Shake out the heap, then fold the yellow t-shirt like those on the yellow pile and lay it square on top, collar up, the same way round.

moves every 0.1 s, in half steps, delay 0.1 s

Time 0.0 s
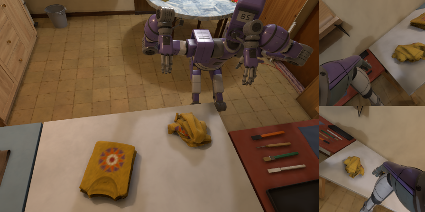C553 R521658438500600500508500400096t515488623i521606624m504606625r487607622e498673495 L617665429500600500492500600096t515512623i521394624m504394625r487393622e685642445

hold
R500496500 L500496500
R499486502e500486504 L499486502e499488504
R501474503e500472506 L499474502e500474506
R501462503e499462508 L499462502e500466506
R499456502e500452511 L501454503e499462508
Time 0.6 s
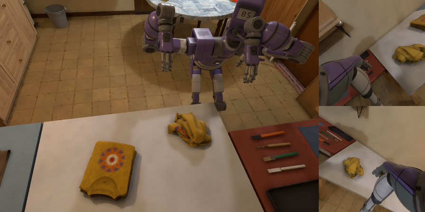C553 R521653438500600500508500400096t515488623i521606624m504606625r487607622e498667496 L617659429500600500492500600096t515512623i521394624m504394625r487393622e685637446

R500452500498500499500e500448511 L500452500498500499500e497462507
R500454500e500452511 L500456500e497462507
R500458500e500452511 L500458500e500462506
R500460500e499456508 L500460500e500464506
R500460500e500456506 L500460500e500464506
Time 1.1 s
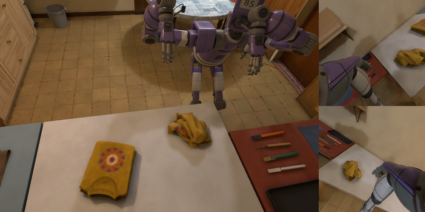C553 R521640438500600499508499400096t515488623i521606624m504606625r487607622e498653499 L617647430500600499492501600096t515512623i521394624m504394625r487393622e684626448

R500462500e499456508 L500462500e500464506
R500462500e501456509 L500462500e500464504
R500458500e501452509 L501458498e500462506
R501460498e502456507 L500460500e500464506
R500466500e500462506 L500466500e499470504
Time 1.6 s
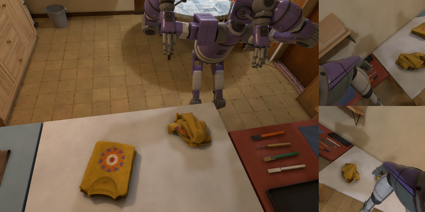C553 R521630438500600499508499400096t515488623i521606624m504606625r487607622e498643501 L617636429500600499492501600096t515512623i521394624m504394625r487393622e684618449

R498464499e499458508 L500464500e499468504
R500460500e501456509 L500460500e500464504
R500460500e501454509 L500460500e500464504
R501462498e501454509 L501462498e499466504
R501468498e499460508 L499468497502500501500e501468503
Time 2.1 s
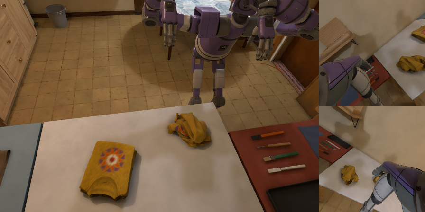C553 R521620438500600499508499400096t515488623i521606624m504606625r487607622e498631503 L617626429500600499492501600096t515512623i521394624m504394625r487393622e684609451

R501478498502500501500e498470506 L499478497e504472501
Re499484504 L501490498
hold
L500500500
hold
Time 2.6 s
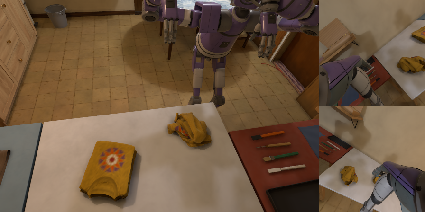C553 R521616438500600500508500400096t515488623i521606624m504606625r487607622e498625504 L617622429500600500492500600096t515512623i521394624m504394625r487393622e684604451

R500498500
hold
B500499500
B501496501
B502493501
B503490501
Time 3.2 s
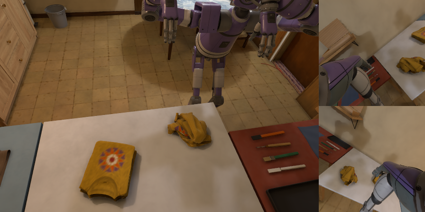C553 R521616437500600500508500400096t515488623i521606624m504606625r487607622e498624504 L616622429500600500492500600096t515512623i521394624m504394625r487393622e684603451

B504487502
B505484503
B505481503
B506478503
B507475503
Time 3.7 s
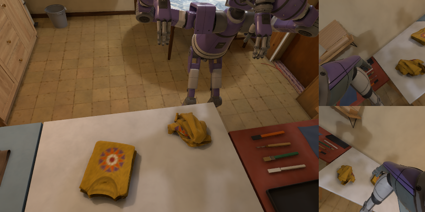C553 R512616433500600500509500400096t515488623i521606624m504606625r487607622e488624499 L607622425500600500491500600096t515512623i521394624m504394625r487393622e674603448

R498500499 B508473504
B508470505
B509468505
B509467505
B510465505
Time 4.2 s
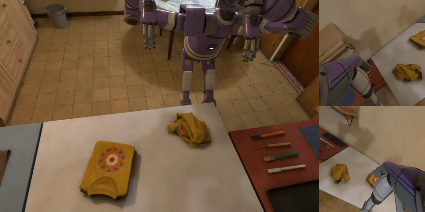C553 R498616425500600500511500401096t515488623i521606624m504606625r487607622e472624490 L593622419500600500489500599096t515512623i521394624m504394625r487393622e660603443

B510465505
B510464505
B511462505
B511461506
B511461506
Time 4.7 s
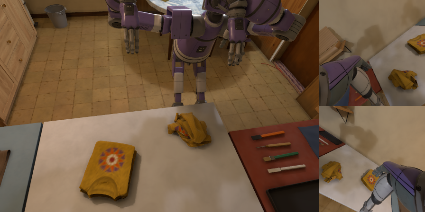C553 R482616416500600500512500401096t515488623i521606624m504606625r487607622e457624482 L577622412500600500487500599096t515512623i521394624m504394625r487393622e645603437

B511461506
B511462506
B511463506
B511463505
B510464505
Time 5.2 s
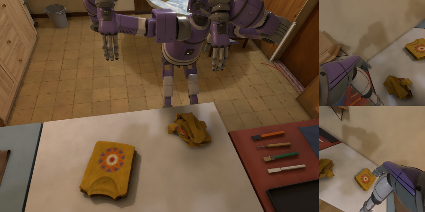C553 R464616405500600500515500401096t515488623i521606624m504606625r487607622e438624471 L560622403500600500485500599096t515512623i521394624m504394625r487393622e627603430

B510464505
B509466505
B508469505
B508471504
B508474504
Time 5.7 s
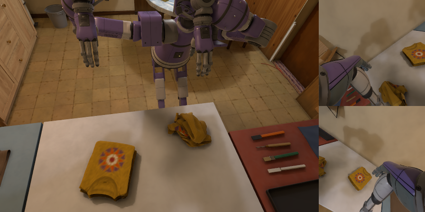C553 R448616395500600500516500401096t515488623i521606624m504606625r487607622e421624460 L544622395500600500483500599096t515512623i521394624m504394625r487393622e611603423

B507476504
B506478503
B505480502
B505483502
B504487502
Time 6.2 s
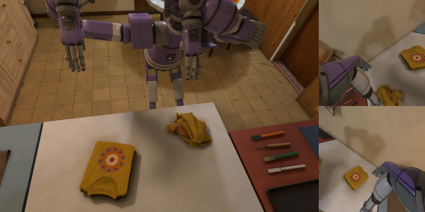C553 R438616389500600500518500402096t515488623i521606624m504606625r487607622e409624453 L534622390500600500482500598096t515512623i521394624m504394625r487393622e599603418

B503490502
B502493501
hold
hold
hold
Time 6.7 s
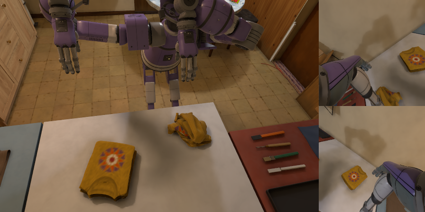C553 R435616386500600500518500402096t515488623i521606624m504606625r487607622e405624450 L530622388500600500482500598096t515512623i521394624m504394625r487393622e595603417

hold
hold
hold
hold
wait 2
L503504497501502503500
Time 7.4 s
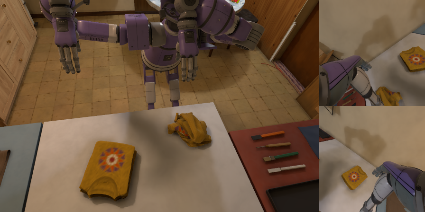C553 R435616386500600500518500402096t515488623i521606624m504606625r487607622e405624450 L531622388500600500482500598096t515512623i521394624m504394625r487393622e595603417

L510510491504506508500
L517516483505508510500
L526520478505510515500
L534528472506514519500e555560497
L544536467504516523500e566578501
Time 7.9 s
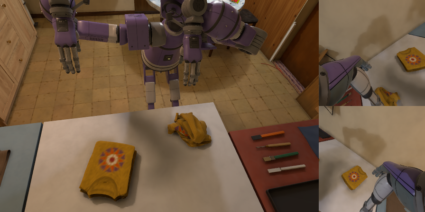C553 R435616386500600500518500402096t515488623i521606624m504606625r487607622e405624450 L535626384491599504489495599096t515512623i521394624m504394625r487393622e605613416

L554544465502516524500e569586509
Re500500500 L563550464499514525500e577590522
L570556467495512524500e577594535
L581562471492510521500e579596551
L590568476489506517500e579592568
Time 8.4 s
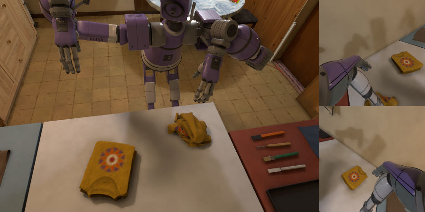C553 R435616386500600500518500402096t515488623i521606624m504606625r487607622e405625450 L548638375471596506503495600096t515512623i521394624m504394625r487393622e621633420

L596572485485504511500e574586581
L599572492483502506500e566576591
L599572503481502499500e559562599
L598570513481502493500e552544605
L593564520482502487500e544528604
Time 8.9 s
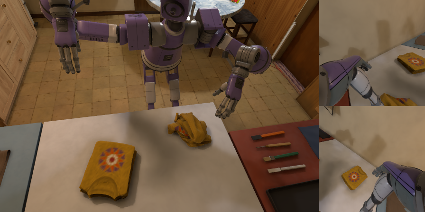C553 R435616386500600500518500402096t515488623i521606624m504606625r487607622e405624450 L574657371463593494507510599096t515512623i521394624m504394625r487393622e640654443

L584556525484502481500e537512599
L570548529487504478500e530498590
L562540530488506476500e523488581
L551532528489506477500e517482568
L541526526491506479500e512480558
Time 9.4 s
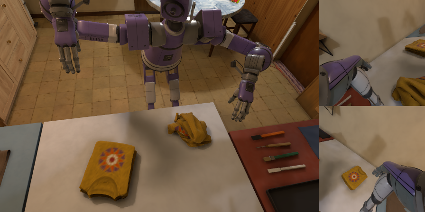C553 R435616387500600500518500402096t515488623i521606624m504606625r487607622e405624450 L598672379481596479515524596096t515512623i521394624m504394625r487393622e651656473

L528518521494506483500
L522514517495506485500
L513510511498506489500
L506504507
L501500503501500498500
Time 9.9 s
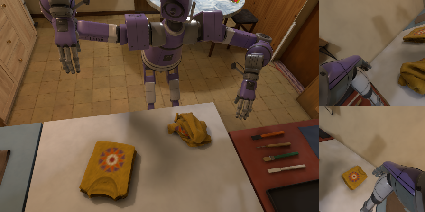C553 R435616387500600500518500402096t515488623i521606624m504606625r487607622e405624450 L605676383493597475524526594096t515512623i521394624m504394625r487393622e652651481

L502500501
hold
hold
hold
R499506497500502500500
R498518495503504499500
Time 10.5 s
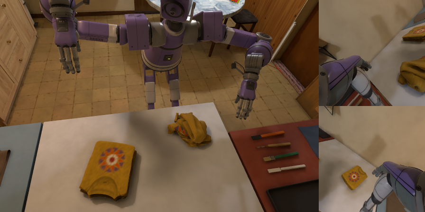C553 R435616386500600500518500402096t515488623i521606624m504606625r487607622e405624450 L605676383494597475524526594096t515512623i521394624m504394625r487393622e652651481

R496534488507508498500
R496548483510510497500
R500564478512514496500
R505578476515516495500
R512590473517516496500e502550477 Le500502500
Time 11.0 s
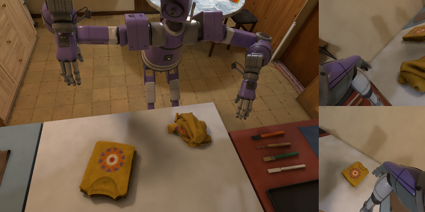C553 R435629383503600508508508401096t515488623i521606624m504606625r487607622e405631448 L605676383494597475524526594096t515512623i521394624m504394625r487393622e652651481

R524600471516516497500e506556472
R539604470515514499500e511562464
R554610471515512499500e518566458
R572610474513510500500e528568449
R585600478509506504500e532562448
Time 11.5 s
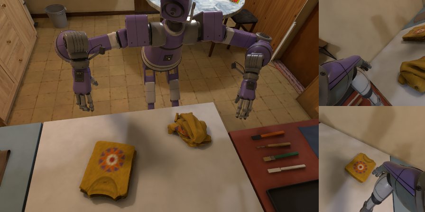C553 R445657375507597523495523403096t515488623i521606624m504606625r487607622e407647439 L605676383494597475524526594096t515512623i521394624m504394625r487393622e652651481

R600594484507502505500e541558443
R615588490502498505500e548556441
R623576497498494506500e552548441
R628564505494492504500e557540440
R625550513490490503500e560532443
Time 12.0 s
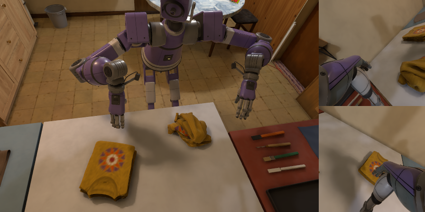C553 R478682373501597525495525403096t515488623i521606624m504606625r487607622e422664420 L605676383494597475524525594096t515512623i521394624m504394625r487393622e652651481

R626540522487488501500e563526445
R617530529485486501500e561518450
R609522534485484501500e562512455
R595514538485486499500e558506460
R584510538484486496500e551502466
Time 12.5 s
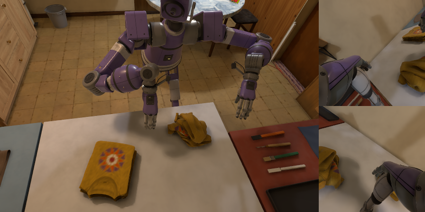C553 R507690379497599513506513401096t515488623i521606624m504606625r487607622e436669408 L605676383494597475524526594096t515512623i521394624m504394625r487393622e652651481

R571508537487486495500e545500472
R558504533489488496500e541498477
R543502527491490496500e532498482
R530502522494494498500e524498488
R517502513497496497500e510498495
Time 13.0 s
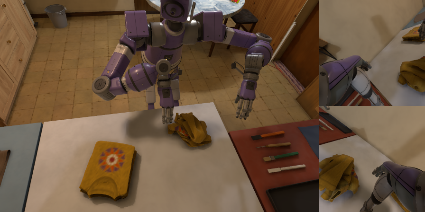C553 R524691388499600501517501402096t515488623i521606624m504606625r487607622e450669400 L605676383494597475524526594096t515512623i521394624m504394625r487393622e652651481

R509500505
hold
hold
R505512491t500501500i500499500m500499500r500499500e499492497
R513524483t500506501i500494501m500493500r500493500e498488495
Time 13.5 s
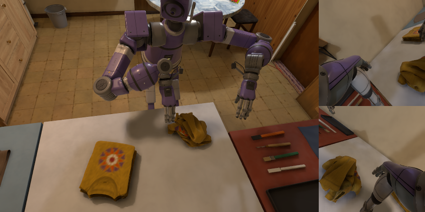C553 R525691388500600500519500402096t515488623i521606624m504606625r487607622e450669400 L605676383494597475524526594096t515512623i521394624m504394625r487393622e652651481

R516532480t500511501i500493501m500488500r500488500e503496499
R516536480t500508501i500493501e506508502
R515542482t500506500i500494500m500495500r500495500
R512546485499500502500t500504500i500497500m500499500
R508548490t500508501i500496501m500499500
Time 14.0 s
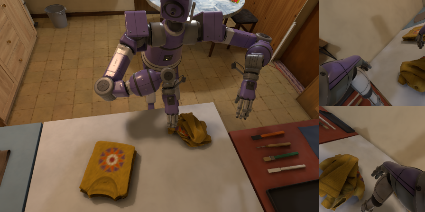C553 R529702383500600500518500402082t515499624i521595625m504595625r488595622e451669399 L605676383494597475524526594096t515512623i521394624m504394625r487393622e652651481

R504548495t499500500i500499500
R501546496t500498500
R501544498
R500542500
R500534500e495508509
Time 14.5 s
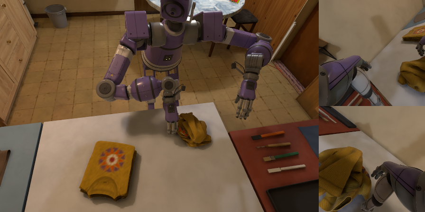C553 R530714382499600500518500402079t515500624i521594625m504594625r488595622e451675403 L605676383494597475524526594096t515512623i521394624m504394625r487393622e652651481

R500520500
hold
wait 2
R500502500
R500506500
R500510500
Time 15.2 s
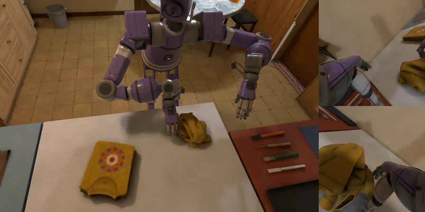C553 R530718382499600500518500402080t515500624i521594625m504594625r488595622e450676404 L605676383494597475524526594096t515512623i521394624m504394625r487393622e652651481

R500510500
R500510500
R500510500
R500510500
R500510500
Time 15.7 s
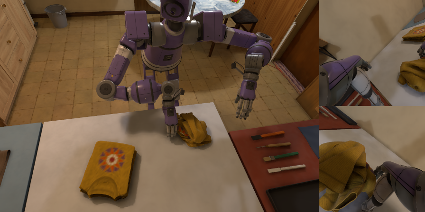C553 R530721382499600500518500402080t515500624i521594625m504594625r488595622e450678405 L605676383494597475524526594096t515512623i521394624m504394625r487393622e652651481

R500510500
R500510500
R500510500
R500510500
R500510500
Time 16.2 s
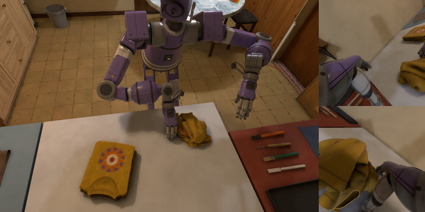C553 R530723382499600500518500402079t515500624i521594625m504594625r488595622e450679405 L605676383494597475524526594096t515512623i521394624m504394625r487393622e652651481

R500500500m500501500
hold
R500500500
hold
hold
Rm500500501
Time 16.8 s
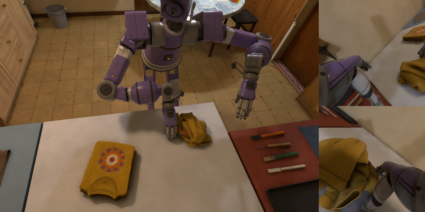C553 R530723382499600500518500402080t515499624i521594625m504595625r488595622e450679405 L605676383494597475524526594096t515512623i521394624m504394625r487393622e652651481

Rt500503500i500497500m500497501r500497500
R502496501501500498500t500505500i500495500m500495500r500495500
R502494501
Rt500505500i500495500m500495500r500495500
Rt500505500i500495500m500495500r500495500
Ri500495500m500495500r500495500
Rt500504500i500495500m500495500r500495500
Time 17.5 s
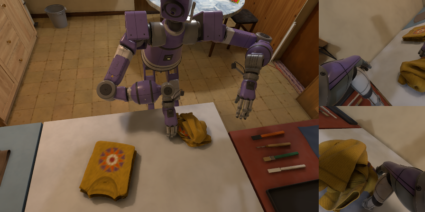C553 R531722382500600500518500402067t515506624i521587625m504588625r488588622e450679405 L605676383494597475524526594096t515512623i521394624m504394625r487393622e652651481

Rt500504500i500495500m500495500r500495500
Rt500504500i500495500m500495500r500495500
Rt500504500i500495500m500495500r500495500
Rt500504500i500495500m500495500r500495500
Rt500504500i500495500m500495500r500495500
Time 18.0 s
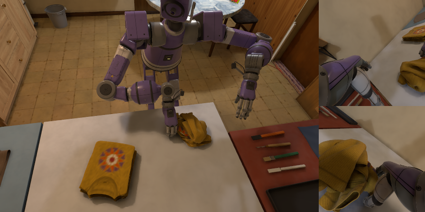C553 R531722382500600500518500402053t515512624i521579625m504580625r488581622e450679405 L605676383494597475524526594096t515512623i521394624m504394625r487393622e652651481

Rt500504500i500495500m500495500r500495500
Rt500504500i500495500m500495500r500495500
Rt500504500i500495500m500495500r500495500
Rt500504500i500495500m500495500r500495500
Rt500505500i500495500m500495500r500495500
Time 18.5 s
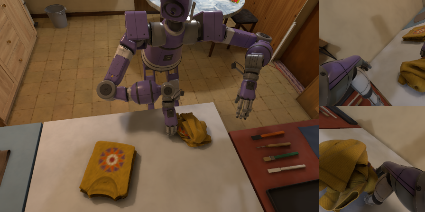C553 R531722382500600500518500402040t515517624i521572625m504572625r488573622e450679405 L605676383494597475524526594096t515512623i521394624m504394625r487393622e652651481

Rt500505500i500495500m500495500r500495500
Rt500505500i500495500m500495500r500495500
Rt500505500i500495500m500495500r500495500
Rt500505500i500494500m500495500r500495500
Rt500505500i500494500m500495500r500495500
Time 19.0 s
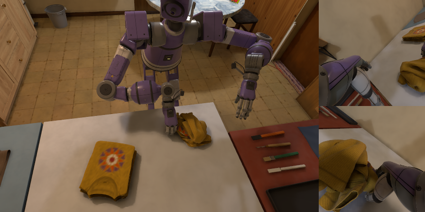C553 R531722382500600500518500402026t515524624i521564626m504565625r488565622e450679405 L605676383494597475524526594096t515512623i521394624m504394625r487393622e652651481

Rt500505500i500494500m500495500r500495500
Rt500505500i500494500m500495500r500495500
Rt500505500i500494500m500495500r500495500
Rt500506500i500493500m500495500r500495500
Rt500506500i500493499m500495500r500495500
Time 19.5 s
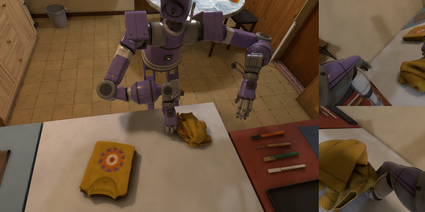C553 R531722382500600500518500402011t515531625i521556626m504557626r488557622e450679405 L605676383494597475524526594096t515512623i521394624m504394625r487393622e652651481

Rt500507500i500492498m500494500r500495500
Rt499507499i500493498m500494499r500495500
Rt499508499m500494499r500494500
Rt500510497m500497498
Rt501522492i498488495m500494497
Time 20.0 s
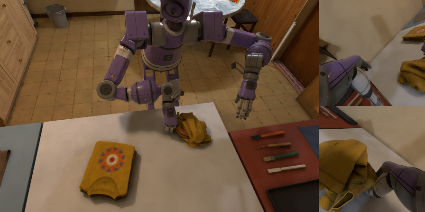C553 R531722382500600500518500402003t515534626i522551626m504551626r488550622e450679405 L605676383494597475524526594096t515512623i521394624m504394625r487393622e652651481

Rt503533486i497481492m501491495
R502494501t504536483i497479490m501490495
R503482499498500499500t504535484
R503470497496500499500
R505466498496500499500
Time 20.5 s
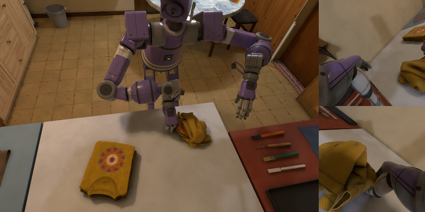C553 R531721382500600500518500402000t516535625i522551626m504550625r488547622e450678405 L605676383494597475524526594096t515512623i521394624m504394625r487393622e652651481

R506462496496500499500
R507460494496500499500
R507458494494500500500
R507456494494500500500e508480484
R507454494492498499500e508476484
